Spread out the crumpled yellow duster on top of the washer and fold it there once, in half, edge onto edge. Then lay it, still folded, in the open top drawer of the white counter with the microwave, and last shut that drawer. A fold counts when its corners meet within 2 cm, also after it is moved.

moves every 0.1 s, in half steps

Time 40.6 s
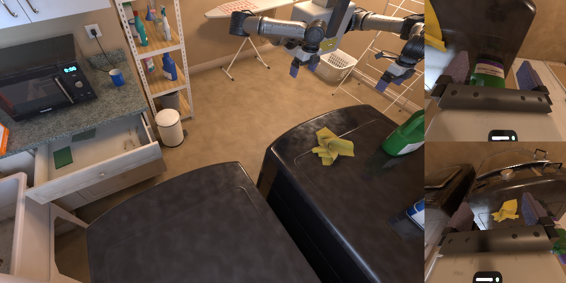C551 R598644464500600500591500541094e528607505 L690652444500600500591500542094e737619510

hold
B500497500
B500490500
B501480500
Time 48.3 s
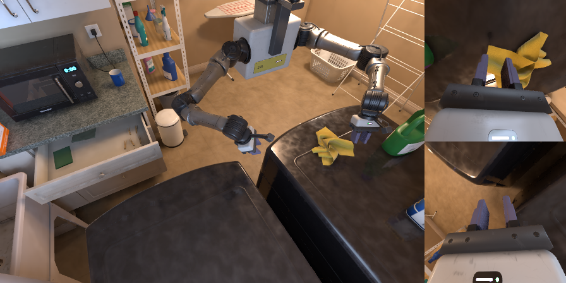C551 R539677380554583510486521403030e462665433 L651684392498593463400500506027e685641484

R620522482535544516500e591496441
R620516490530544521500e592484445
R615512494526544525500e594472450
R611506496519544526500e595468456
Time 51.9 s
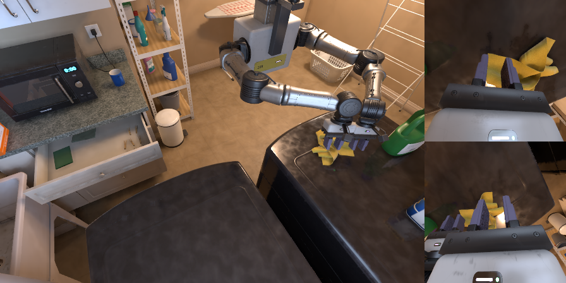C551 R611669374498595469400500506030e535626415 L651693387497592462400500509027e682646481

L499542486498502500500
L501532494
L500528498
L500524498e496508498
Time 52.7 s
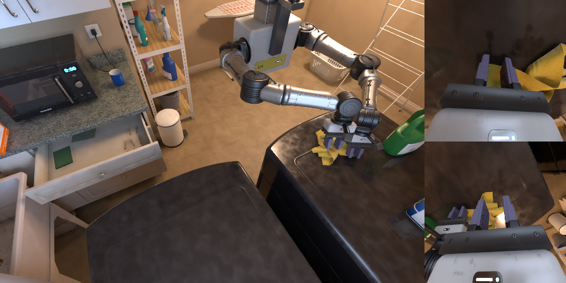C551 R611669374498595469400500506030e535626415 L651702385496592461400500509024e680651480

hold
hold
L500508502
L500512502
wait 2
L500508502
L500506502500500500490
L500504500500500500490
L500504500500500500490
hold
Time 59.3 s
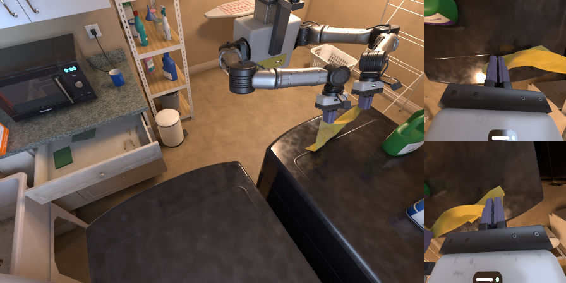C551 R608653396511591460403502478002e521615417 L651653415511590458403501476001e695622498

R467456567488468501500 L470456575494470499500
R472470559490472501500 L475470566494474499500
R482486536494482499500 L484486539498484500500
L493496513
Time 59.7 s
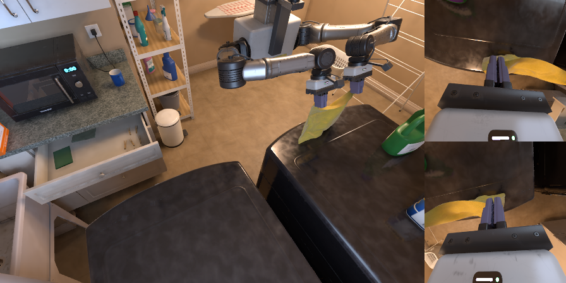C551 R602646408519588457409500459002e513611418 L645646428519588457409500459001e696616502

hold
hold
hold
hold
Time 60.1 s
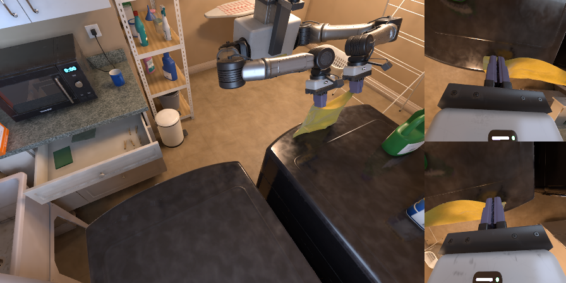C551 R602646408519588457409500459002e512611418 L645646428519588458409500459001e696616502

hold
hold
hold
hold
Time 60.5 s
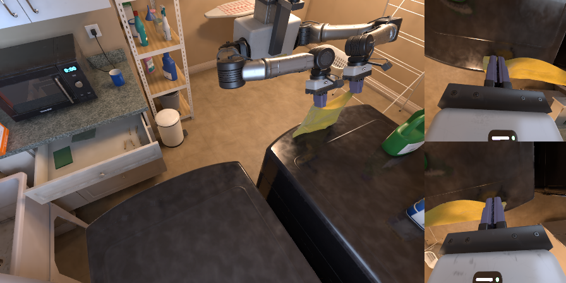C551 R602646408519588457409500459002e512611418 L645646428519588458409500459001e696616502

hold
hold
hold
hold
R511518475496500500500 L512518477496498498500
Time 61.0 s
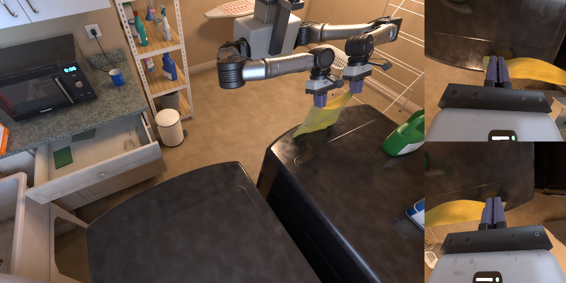C551 R602646408519588457409500459002e512611418 L645646427520588457409500459001e696616502

R519536450492500497500 L525538452492498497500
R527552432490500495500 L533552435490500497500e498530484
R528556428490498495500 L535554431488500495500e496532481
R530560427490498495500 L536558427488500495500e494534479
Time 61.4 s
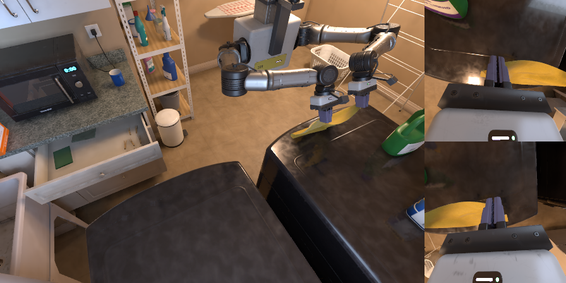C551 R607655396522585452409500459002e516618416 L651655416522585452409500458001e696622498

R530560427488500495500 L536560427488500495500
R532560427486500495500e527534493 L536560429486500495500
R532560427485500494500 L534560429485500492500
R532560427485500492500 L534560427485500492500
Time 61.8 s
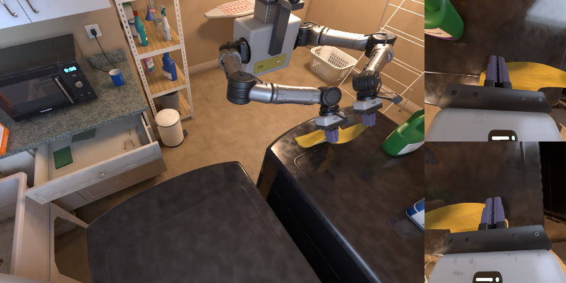C551 R615669379525579443409499459002e521626414 L659669399526579444409500458001e693630493

R532560427487500493500 L532560427486500495500
R532560427486500495500 L532560429486500495500
R532560429486500495500 L532560429486500495500
R532560429487498493500 L534560427486500495500
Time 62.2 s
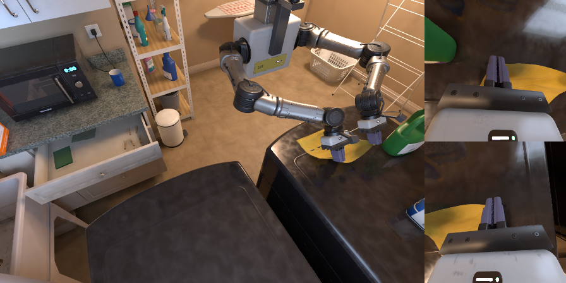C551 R621682364528572437409499459002e529636413 L666682384529573438409500458001e689639487

R532560429487498493500 L532560429486500495500
R529554435486500495500e548542507 L529554435485500492500
R526548442486500495500 L526548442485500492500
R523538452488500495500 L523538452488500495500
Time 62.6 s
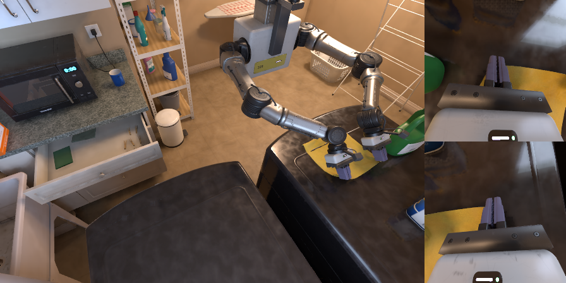C551 R627693350531565431409499459002e538645415 L672693371532565431409501459001e681649481

R518530462 L518530462
R516524465496500498500 L516524465496500500500
R516522465 L514520465
R516522465496500498500 L516522465496500498500
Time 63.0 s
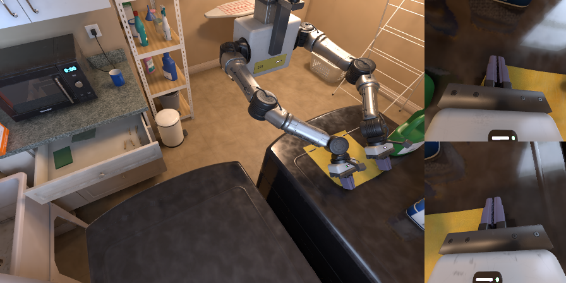C551 R630698343531563429409500459002e547651417 L675698364532563429409500459001e675653476

R515520467496500498526 L513520467496500498526
R508514479 L510512479
hold
hold
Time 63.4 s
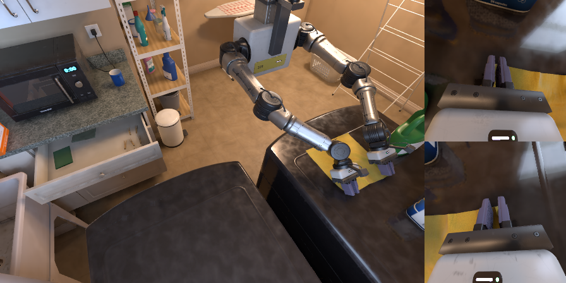C551 R632700339532562428409500459019e553654420 L677700360532562428409500459011e669656473

hold
hold
hold
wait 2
R496502500 L504500502
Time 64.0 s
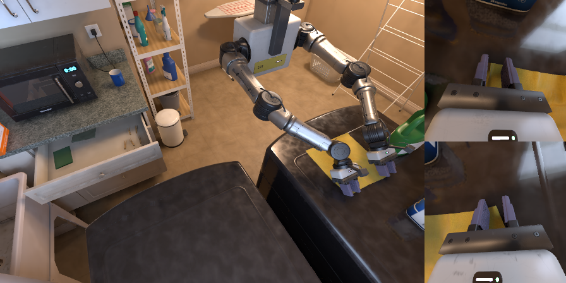C551 R632700339532562428409500459028e553654420 L677700360533562428409500459027e669656473

R490502497 L510500505
R486502495 L514500505
R485502494 L514500505
hold
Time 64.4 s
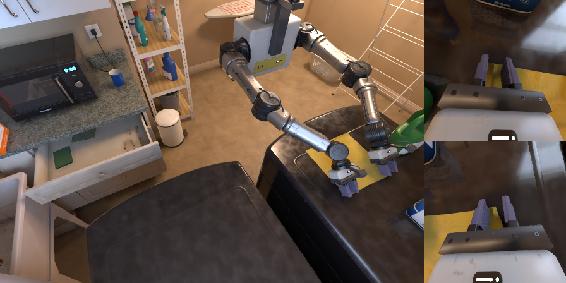C551 R630700338532562428409500459028e551654419 L680700361533562428409500459027e670656474

L504502502
hold
R498502500
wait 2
R493470513 L493468513e523474508
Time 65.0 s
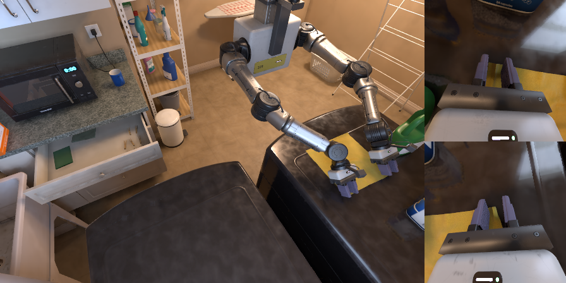C551 R629700338532562428409500459028e550654419 L680700361533562429409500459027e671656474

R487440529 L487438529e546454521
R479424548 L477424548e563442537
R472436572504500502500 L467436569504500502500e566450545
R462458595512500505500e423446484 L454460590512500505500
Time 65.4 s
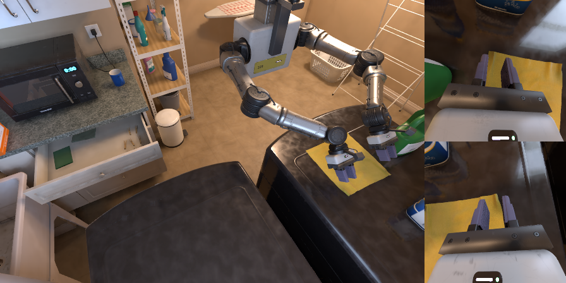C551 R624686350531563429409500459028e537644414 L674686373532563429409500459027e682646481

R459482604519500508497e435454489 L449482601519500508497
R456494608521500510500 L447496603521500510500
R458498610519500508500 L447500605521500510500
R458496612519500508500 L445498605519500508500
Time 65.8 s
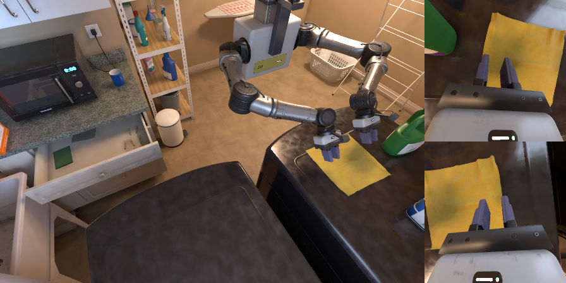C551 R616685373528574438409500459025e524637413 L663685394528574439409500459024e692641491

R458498610519500508500 L445496603517500508500
R461496602517500508500e468480501 L450498597517500508500
R465498587515500508500e478482502 L457498584515500508500
R478498552e486488501 L474498552510500505500
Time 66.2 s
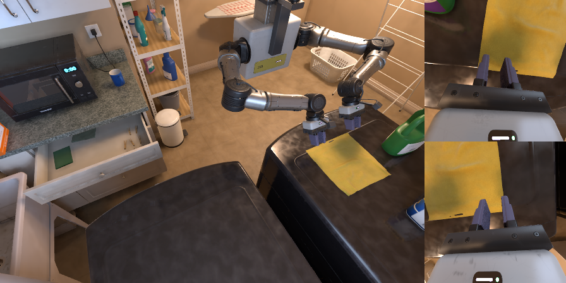C551 R608684392524581447409500459025e517633413 L653684413524581447409500459024e697638497

R492500521 L490500519
hold
hold
R504528496506500503500 L510528499506500501500
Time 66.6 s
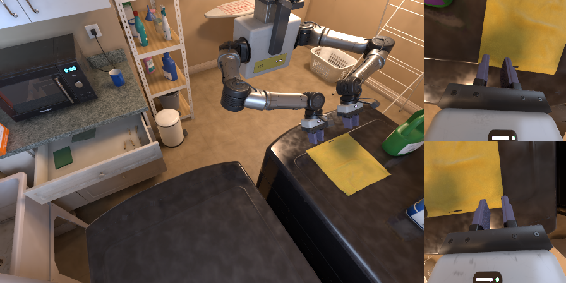C551 R608684393523582447409500459025e516633413 L653684414523582448409500459024e698638497

R509554491510500505500 L523554494510500503500
R509566489512500505500 L527566495512502505500
R507554491510502503500 L523554494510502505500
R505542492506502503500 L515542495506500503500
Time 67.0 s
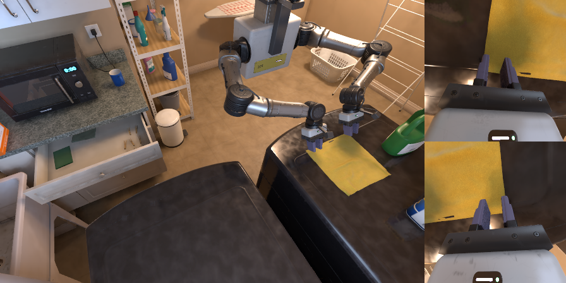C551 R609695391521586453409500460025e520639412 L658695413521586454409500459024e698643498

R504530496 L506530497
R502526498 L502526500
R500524500500500500493e504506500 L500524500500500500494
R504516502 L496516500
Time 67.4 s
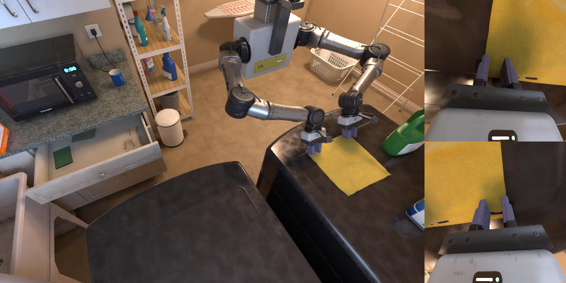C551 R610701390520586454408500460025e521642412 L659702412521586454409500459024e698647497

R506506505500500500490 L492506497500500500488
R509506507502500500490 L488504497
R507506507 L488504497
R506506505
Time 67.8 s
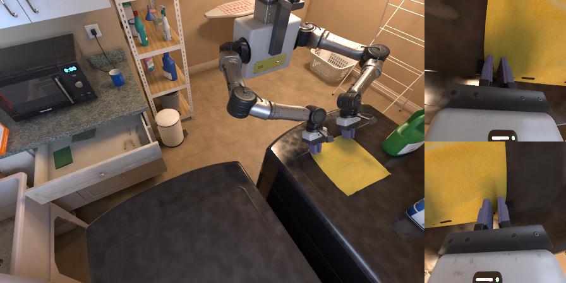C551 R612701391520587454408500460013e523642412 L657702411521586454409500459012e697647496

hold
hold
R500506502500500500494 L500504502500500500494
R500506502500500500494 L500504502500500500494
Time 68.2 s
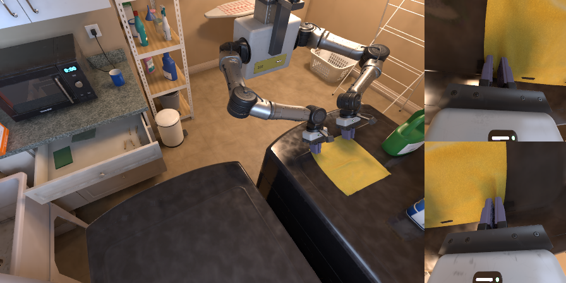C551 R612701391520587454408500460004e523642412 L657702411521586454409500459012e697647496

L500504502500500500494
R500506502500498500495
hold
L500504502500500502495
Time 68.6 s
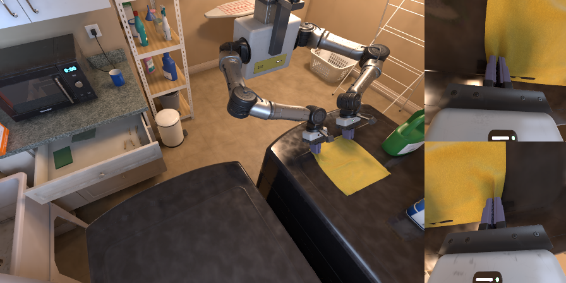C551 R612701391520586454409500459002e523642412 L657702411521586454409500459001e697647496

hold
hold
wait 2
R498474504 L498470504e500474498
R497440508 L497436506
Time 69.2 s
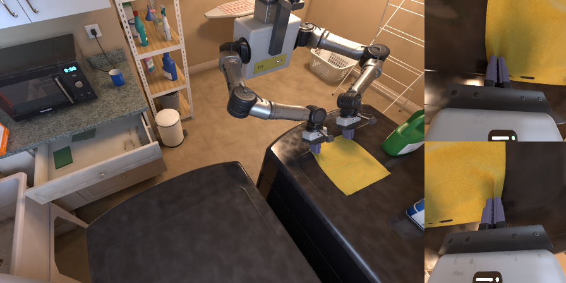C551 R612700392520587454409500459002e523641412 L656700412520587454409500459001e697646496

R499406506 L497406506
R500396504 L497396508
R495394508e489436507 L495392510
R495394510 L495394510
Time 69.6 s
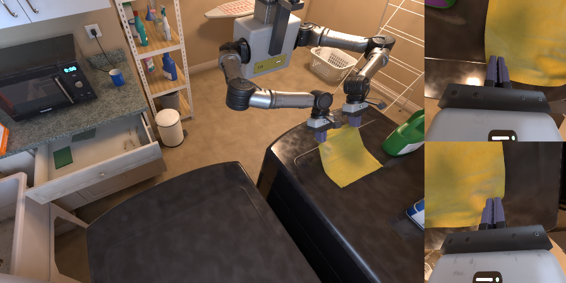C551 R611682393520586454409500459002e520630413 L656682413520586454409499459001e698635498

R495392514 L495394514502498500500
R494394517 L492396517
R492396519 L492394519
R492400517 L492400517498500498500
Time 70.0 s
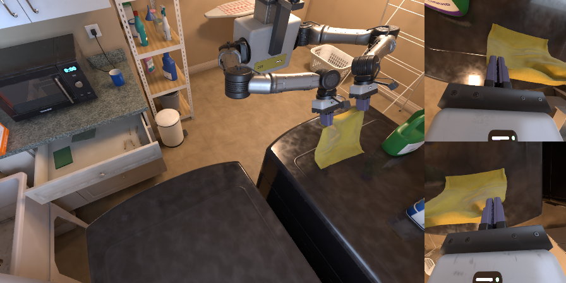C551 R610657396520586454409500459002e519619415 L654657417520587455409500458001e697624500

R498414504496500500500 L498414504496500498500e491454507
R508440485492500497500 L506440485492500497500e490468501
R521492456488500495500 L521492456488500495500e493498491
R529540435485500492500 L529540435485500492500
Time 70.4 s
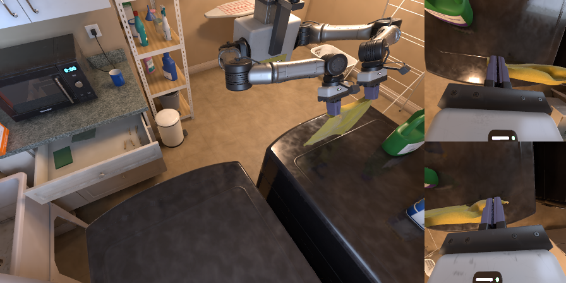C551 R611645393522584450409500459002e520614417 L656645414523584450409500458001e695618500

R532568423483500492500e523540488 L534568425483500492500
R534572423481500492500e525540491 L534570423483500492500
R534572423483500492500 L536572423483500492500
R534574425485500492500 L534574425485500492500
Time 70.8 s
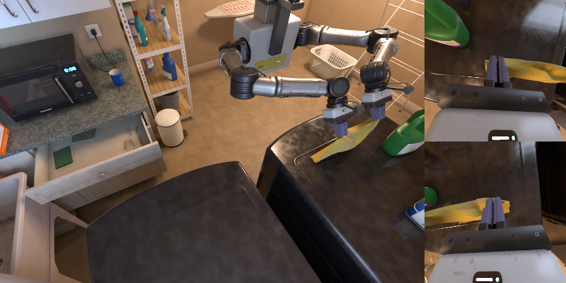C551 R617657380526577442409500459002e525622415 L662657400526577442409500458001e693627494

R532574425487498493500 L534576427485502492500
R531576431486498495500 L531576431486502495500
R521582452488500495500 L521582452490500495500
R508586483 L508586481494500497500
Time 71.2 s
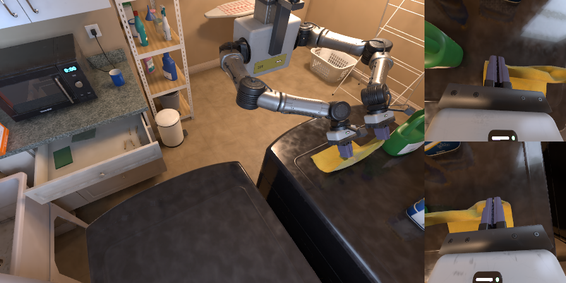C551 R624674364529570434409500459002e532634414 L669674384530570435409500458001e690637488

R490576519500500500500 L490574519498500500500
R481552544504500502500e482512496 L481552544504500502500
R484526535504500502500 L484526537
R493510513 L495510514
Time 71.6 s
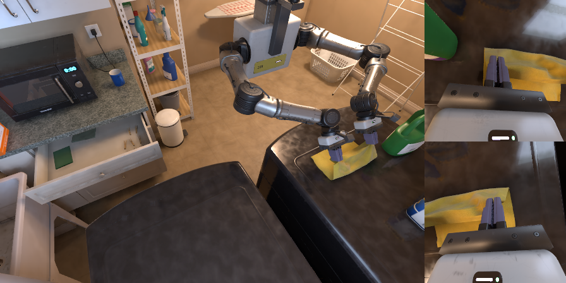C551 R622686370529570435409500459002e529638413 L666686390529571435409500458001e692643491

hold
hold
hold
L500500500
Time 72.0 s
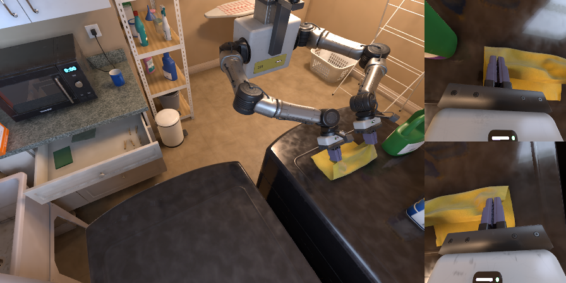C551 R621686370529571435409500459002e529638413 L666686390529571436409500458001e692643491

R497504506502498502500 L495506508502500500500
R486520523512496505500 L481522528512496505500e502498500
R474536537519494508500 L471536547519492508500e504502502
R472544539521494510500 L469542551521492510500e502504500
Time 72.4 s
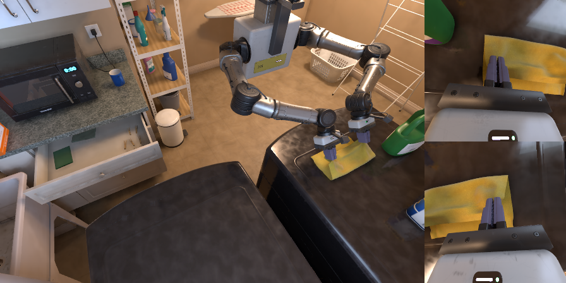C551 R618691375528577443410500456002e527638413 L662691397528577443410500455001e693643491

R476542536519494510500 L473544545519494510500
R483536526515496508500 L481536532515496508500
R488532519513498507500 L488532523513498507500
R490534515511500507500 L490532517511500507500
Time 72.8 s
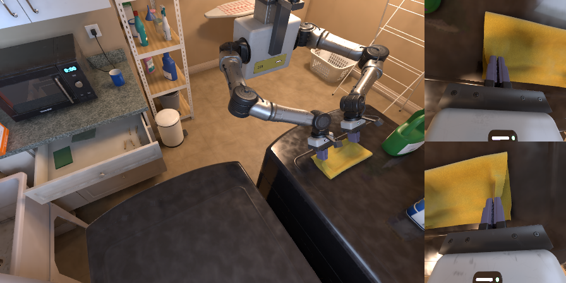C551 R615698380524584452411499454002e524641412 L658698403525584453412500453001e693645491

R493528513510500505524 L493528513510500505524
R495518508 L495518506506500503500
R498506502502500500500 L498506502
hold
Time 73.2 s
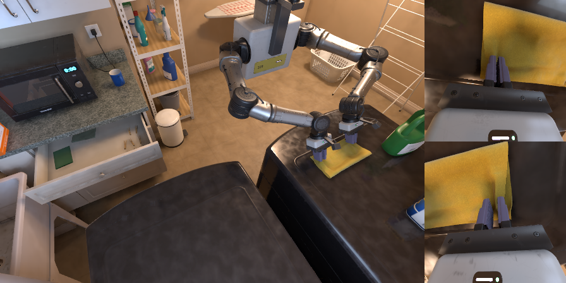C551 R614701382523586455411500454017e524643412 L657701404523586455412500453007e693647491

hold
hold
hold
hold
R498504500 L502500500
